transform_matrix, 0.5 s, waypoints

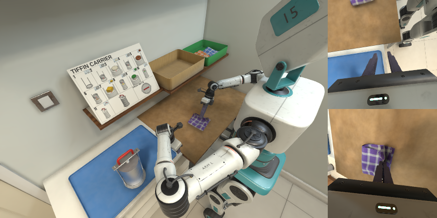R 434 -119 26, -3 40 -92, 7 -91 -40, 3. L 352 279 115, 0 -31 -95, -100 0 0, 38. Base. Camera 30 641 900, 54 -49 -69, -70 -71 -5
right matrix: 0.997 0.067 -0.028 0.434 0.073 -0.913 0.401 -0.119 0.001 -0.402 -0.916 0.026; gripper: 0.003
left matrix: 0.002 -1.000 0.000 0.352 -0.950 -0.002 -0.311 0.279 0.311 0.001 -0.950 0.115; gripper: 0.038
base: 0.000 0.000 0.000

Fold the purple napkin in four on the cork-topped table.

right matrix: 0.997 0.070 -0.019 0.434 0.072 -0.937 0.341 -0.123 0.006 -0.341 -0.940 0.028; gripper: 0.022
left matrix: 0.002 -1.000 -0.001 0.352 -0.946 -0.002 -0.324 0.279 0.324 0.001 -0.946 0.115
base: -0.001 0.000 0.000
